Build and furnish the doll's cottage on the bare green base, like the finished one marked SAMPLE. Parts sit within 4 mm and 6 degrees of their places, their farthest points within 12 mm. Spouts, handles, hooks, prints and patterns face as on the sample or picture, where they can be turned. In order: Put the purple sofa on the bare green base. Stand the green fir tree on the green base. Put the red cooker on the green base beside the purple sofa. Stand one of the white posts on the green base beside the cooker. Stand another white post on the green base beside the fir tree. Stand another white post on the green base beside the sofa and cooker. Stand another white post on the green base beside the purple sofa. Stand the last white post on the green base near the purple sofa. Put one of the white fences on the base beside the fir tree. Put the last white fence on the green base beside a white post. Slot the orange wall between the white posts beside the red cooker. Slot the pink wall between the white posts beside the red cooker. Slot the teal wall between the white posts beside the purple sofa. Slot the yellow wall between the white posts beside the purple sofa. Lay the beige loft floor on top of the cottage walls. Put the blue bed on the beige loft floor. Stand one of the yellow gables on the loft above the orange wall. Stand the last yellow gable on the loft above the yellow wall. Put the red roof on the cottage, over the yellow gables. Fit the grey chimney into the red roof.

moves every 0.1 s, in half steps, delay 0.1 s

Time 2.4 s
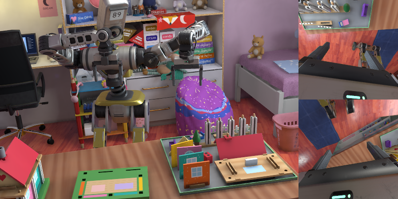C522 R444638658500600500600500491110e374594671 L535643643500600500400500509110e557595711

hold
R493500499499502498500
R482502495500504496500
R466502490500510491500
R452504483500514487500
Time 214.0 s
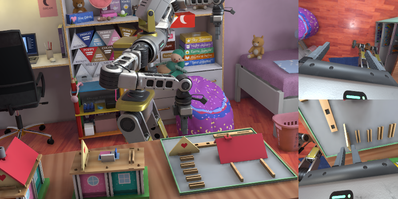C522 R528679594500600500515500401020e459609580 L592622791500600500478500402110e527573822

hold
hold
R498508501500498500500
R497520504499496498500
R497536504
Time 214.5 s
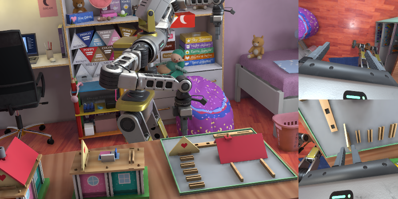C522 R528681595500600500517500401020e459609580 L592622791500600500478500402110e527573822

R498544501
R500538500
R500524500
R500512500
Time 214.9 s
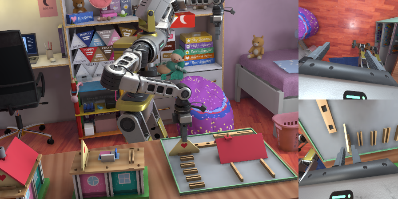C522 R527689595501600500517500401020e461609579 L592622791500600500478500402110e527573822

hold
hold
R500498500500500500480
hold
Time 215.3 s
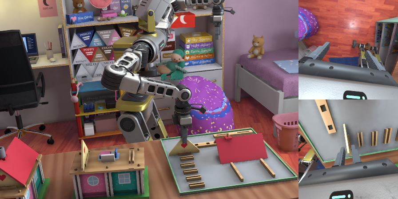C522 R527689595501600500517500401005e461609579 L592622791500600500478500402110e527573822

R500500500
hold
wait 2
R500484500
R499464498
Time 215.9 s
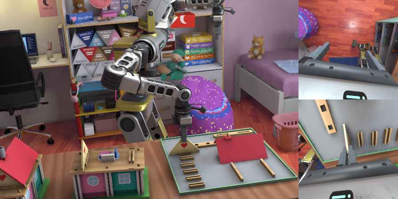C522 R527688595501600500517500401005e461609580 L592622791500600500478500402110e527573822

R495448494500496500500
R489440486501490502500
R476444474501480502500
R466452461499472503500e451502519 Le501500502
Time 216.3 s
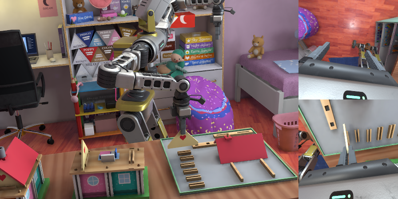C522 R525676592500600500525500403005e454608582 L592622791500600500478500402110e527573822

R459456453498466501500
R458460449498464501500
R456462450499464503500
R458460451499464503500
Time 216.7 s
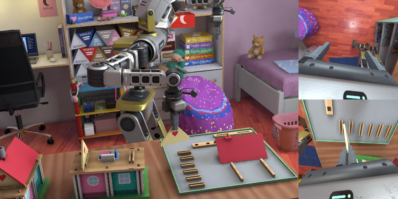C522 R515667581499600499549500413005e444608587 L592622791500600500478500402110e527573822

R458458449498464501500
R458460449498464501500e471504518
R458460451499464503500e478510515
R458460451499464503500
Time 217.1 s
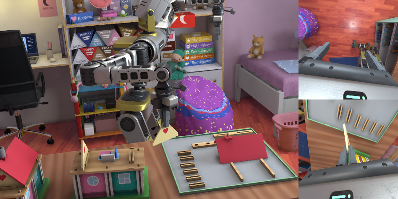C522 R506658571499600498570500429005e437609591 L592622791500600500478500402110e527573822

R458466449498464501500
R458474449498464501500
R458478449498464501500
R458482451498464501500
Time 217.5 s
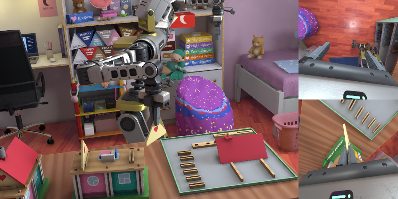C522 R497652560499600497587500450005e434608593 L592622791500600500478500402110e527573822

R458484451498464501500
R458486451496464502500e491484509
R458484449496464502500
R458484449498464501500
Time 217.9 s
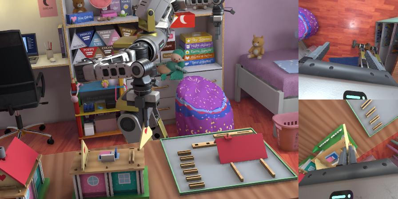C522 R487648549499600495597500475005e432606595 L592622791500600500478500402110e527573822

R459484453498466501500
R463488456498468501500
R467498460498470501500
R473512467498476501500
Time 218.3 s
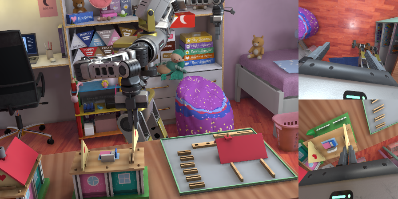C522 R480646540500600495600500497005e432605595 L592622791500600500478500402110e527573822

R483522479498484501500
R493526490
R496520497500498500500
R499510498
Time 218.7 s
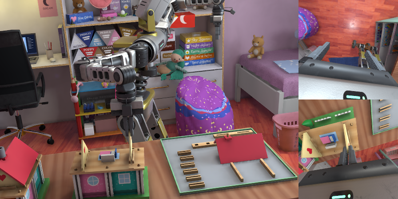C522 R477651536501600494600500507005e432605595 L592622791500600500478500402110e527573822

hold
hold
hold
R501504502
R503508501498502501500
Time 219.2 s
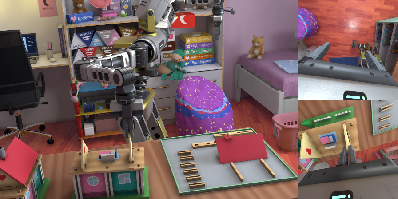C522 R477651536501600494600500507005e432605595 L592622791500600500478500402110e527573822

R501512502e498508501
R500516500500502500500
R500516500
R501512502
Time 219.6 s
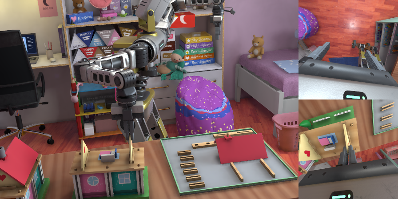C522 R477654536500600494600500505005e431607595 L592622791500600500478500402110e527574822

R502508504
R500506504502500499500
R500506500506500499500
R501510497511500499500
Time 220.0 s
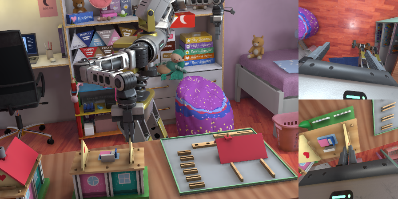C522 R477656537500600495600500505005e432607595 L592622791500600500478500402110e527573822

R502516495509500500500
R500520496504500500500
R499518498
hold
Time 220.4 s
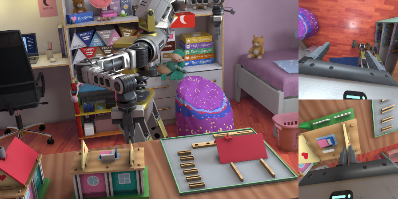C522 R477657536500600499600500505005e434606594 L592622792500600500478500402110e527573822

hold
hold
R499510498
R499502498503500501515
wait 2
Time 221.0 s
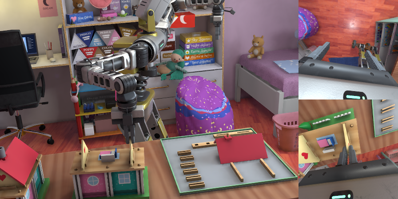C522 R477657536500600500600500505020e434606593 L592622791500600500478500402110e527574822

hold
R500494500
R500480500
R501464502
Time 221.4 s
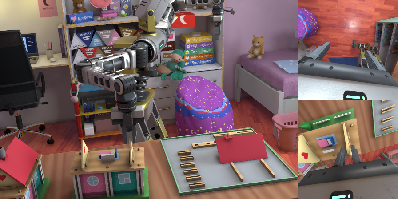C522 R477656536500600500600500505020e434606593 L592621791500600500478500402110e527573822

R507444505500502500500e506498495
R519434511500508500520e510488493
R544460526503520501500e515468490
R568496540507530501500e519474489
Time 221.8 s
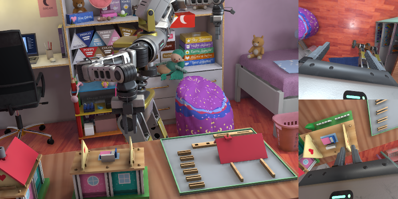C522 R480644538500600500600500501037e436602592 L592621791500600500478500402110e527573822

R581516547506534499500e522494485
R581520547505536497500e522504485
R579522548505536497500e528508480
R581522547508536498500
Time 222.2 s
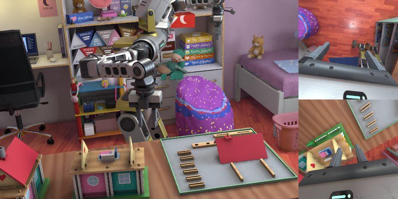C522 R495647546501600504598500479040e439602590 L592622791500600500478500402110e527574822

R583524547507536496500
R581524547507536496500
R581522547505536496500
R581522547505536496500
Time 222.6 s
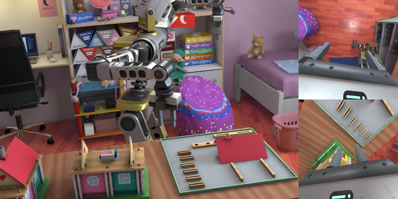C522 R513652557504600509588500453040e446603585 L592622791500600500478500402110e527573822

R581522547506536495500
R580522546506536495500
R580522546505536496500
R583522547505536496500
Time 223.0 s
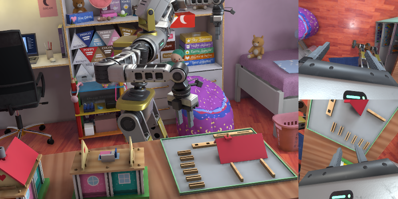C522 R530657567510599511573500431040e456604581 L592622791500600500478500402110e527573822

R582522545504536494500
R582522545504536494500
R582522545504536494500
R582522545504536494500
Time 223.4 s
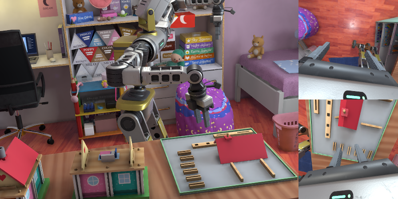C522 R548662577516598510552500414040e467607578 L592622791500600500478500402110e527573822

R579522544502534495500
R576522541501532493500
R564528536501528493500
R551534526500524496500
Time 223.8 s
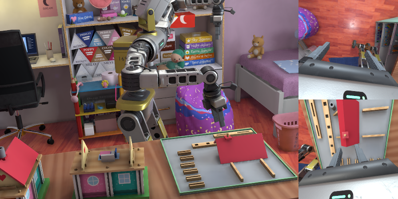C522 R568667587524597506526500403040e484612577 L592622791500600500478500402110e527573822

R532534516501516497500
R515530508
R504520503
R500510500
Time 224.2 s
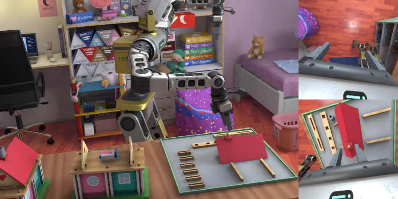C522 R574674591525597504517500401040e489615578 L592622791500600500478500402110e527573822

hold
hold
hold
R499510498500502500500
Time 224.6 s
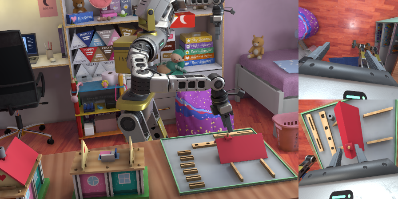C522 R574675591526597504517500401040e488615578 L592622791500600500478500402110e527573822

R497522499
R497538499
R500546500
R502540499
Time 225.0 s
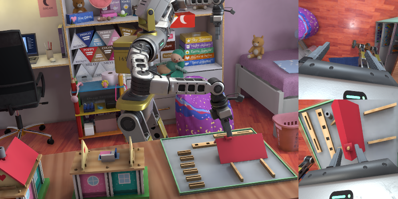C522 R573681590526597504516500401040e488616578 L592622791500600500478500402110e527573822

R500528500
hold
R500504500
hold
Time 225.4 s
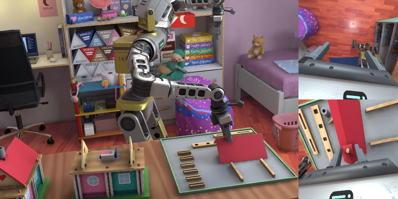C522 R573686590526597504516500401040e489617578 L592622791500600500478500402110e527573822

R500500500500500500460
hold
hold
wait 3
R500482500
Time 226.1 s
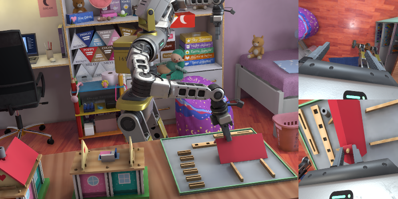C522 R573686590526597504516500401026e489617578 L592622791500600500478500402110e527573822

R500464500
R492446497
R478438491
R454436478500502500500
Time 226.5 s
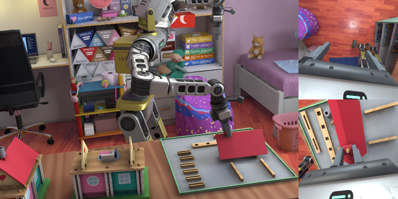C522 R572677590526597504516500401026e486614577 L592622791500600500478500402110e527573822

R430442470
R415446463
R411448463501502502500
R410448461e411478514
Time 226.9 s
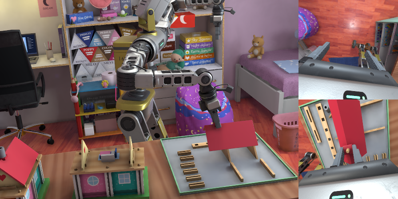C522 R556665583526597504515500401026e468607578 L592622791500600500478500402110e527573822

R412450461499502503500e417484521
R410450461e419488526
R409448460500502500500
R409450460500502500500
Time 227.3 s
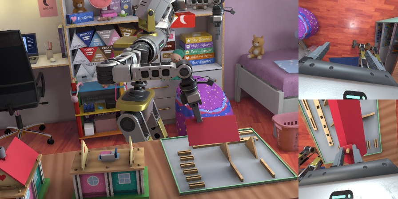C522 R537654575525597503513500401026e449604584 L592621791500600500478500402110e527573822

R412450461501502502500
R412450461501502502500
R412448461499502503500
R409448460e456500533
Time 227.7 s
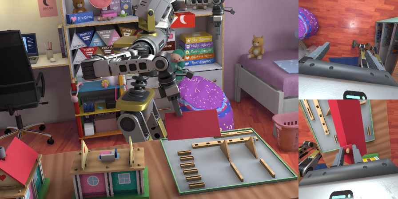C522 R517643566524597503512500401026e436602592 L592622791500600500478500402110e527573822

R409450460500502500500e463506529
R409452460500504500500
R409454460
R407468459499502503500e471476532
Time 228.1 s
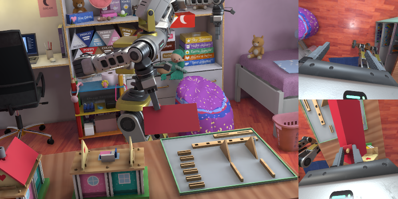C522 R497632557524597502510500401026e429602598 L592621791500600500478500402110e527573822

R404484458e475474530
R401502457499502503500
R400516455
R400524455500504500500
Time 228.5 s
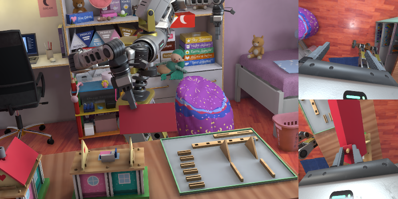C522 R475629548523597502509500400026e424599604 L592622791500600500478500402110e527573822

R401526457
R405526460499502503500
R412526461499502503500
R426532467
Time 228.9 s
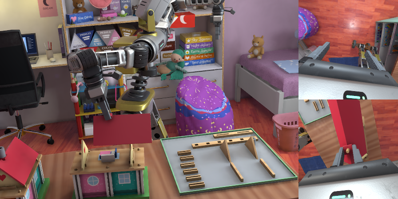C522 R454635539522597502507500400026e423599605 L592622791500600500478500402110e527573822

R444538476
R468538484e502518495
R488532493e499520498
R496520497
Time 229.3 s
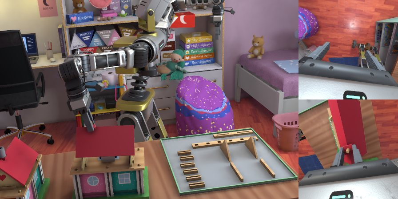C522 R444643534522598502507500400026e423603604 L592621791500600500478500402110e527573822

R498510501
hold
hold
hold
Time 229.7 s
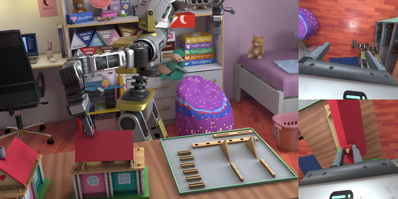C522 R443645534522598502507500400026e423603604 L592622791500600500478500402110e527573822

R503504496
R506510495500502500500
R505512496
R502512499
R503508501
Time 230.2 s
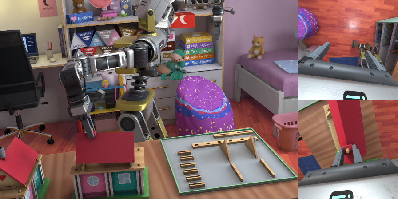C522 R444647534522598501506500400026e424604604 L592622791500600500478500402110e527573822

R504504500
R503506501500500496500
R500510500499500494500
R497510499499500494500
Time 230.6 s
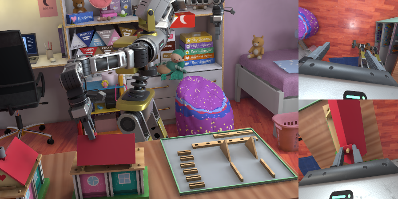C522 R445649534524597501506500400026e423606604 L592622791500600500478500402110e527573822

R497508499
hold
R499502498500500500500
hold
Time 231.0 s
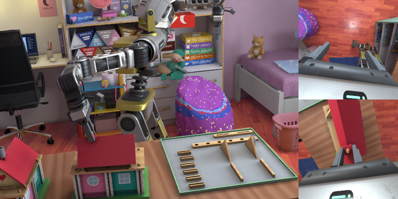C522 R444650534526597502506500400026e423606604 L592622791500600500478500402110e527573822

hold
R500502500500500500514
hold
hold
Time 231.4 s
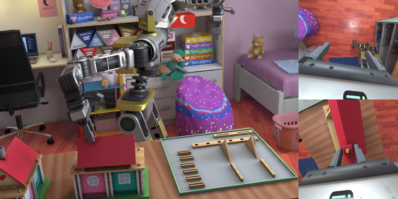C522 R444650534526597502506500400040e423606604 L592622791500600500478500402110e527573822

hold
R500496500
R500482500
R503464501
R518448509
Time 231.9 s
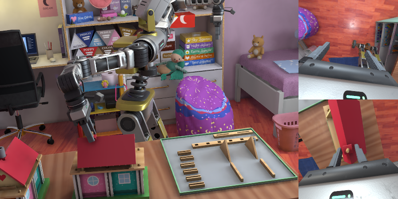C522 R444648534526597502506500400040e423604604 L592622791500600500478500402110e527573822

R538446519498500501497
R563472529499498503500
R584502539500498504500e494508505
R593520544502498504500
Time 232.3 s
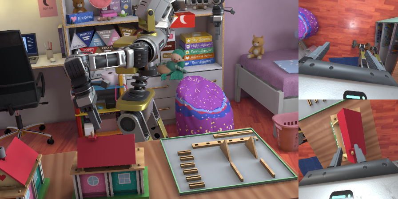C522 R455640539524597501507500400037e422602606 L592622791500600500478500402110e527573822

R593524544502498504500
R593524544500498504500
R593526544
R593528544499500503500e514508482
